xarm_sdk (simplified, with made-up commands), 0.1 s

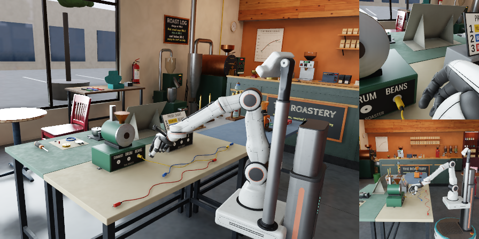R 684 76 87, 48 24 -84, 60 -79 12, 15, tips 24 41 155, 25 93 157, 9 61 105, -14 57 94, -30 55 84. Base. Camera -329 1309 691, 53 -81 -24, -83 -56 4
arm.set_servo_cartesian([683.9, 75.6, 87.3, 172.2, -31.7, 41.0])
arm.set_gripper_position(96)
arm.move_thumb(24.0, 40.6, 154.8)
arm.move_index(24.7, 93.3, 156.7)
arm.move_middle(9.1, 61.4, 105.1)
arm.move_ring(-14.1, 57.3, 93.7)
arm.move_little(-30.5, 55.0, 84.0)
base.move(0.0, 0.0, 0.0)

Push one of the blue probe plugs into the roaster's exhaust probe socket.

arm.set_servo_cartesian([664.7, 75.4, 85.7, 171.9, -32.0, 50.7])
arm.set_gripper_position(95)
arm.move_thumb(24.1, 40.7, 154.8)
arm.move_index(24.7, 93.2, 156.7)
arm.move_middle(9.1, 61.5, 104.8)
arm.move_little(-30.1, 55.1, 84.2)
base.move(0.1, 0.0, 0.0)
